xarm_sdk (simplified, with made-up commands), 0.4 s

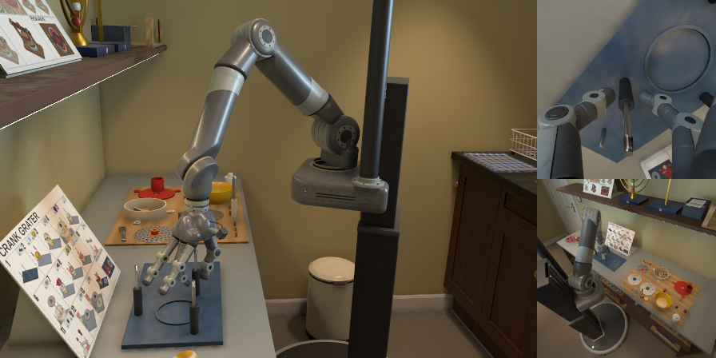R 334 455 71, 2 4 -100, 46 89 4, 31, tips 0 -28 176, 30 122 159, 0 26 178, -30 124 157. Base. Camera -135 1534 672, 24 -93 -28, -96 -26 3
arm.set_servo_cartesian([334.5, 455.3, 70.9, 177.6, -0.1, 152.7])
arm.set_gripper_position(170)
arm.move_thumb(0.0, -27.9, 175.6)
arm.move_index(30.3, 122.0, 159.5)
arm.move_middle(0.0, 25.9, 177.9)
arm.move_ring(-30.3, 124.2, 157.4)
base.move(0.0, 0.0, 0.0)

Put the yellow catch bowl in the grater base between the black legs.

arm.set_servo_cartesian([334.2, 454.0, 104.2, 177.6, -0.1, 152.7])
arm.move_thumb(0.0, -28.1, 175.5)
arm.move_index(30.3, 126.0, 155.5)
arm.move_middle(0.0, 25.3, 177.9)
arm.move_ring(-30.3, 124.5, 157.1)
base.move(0.1, 0.0, 0.0)
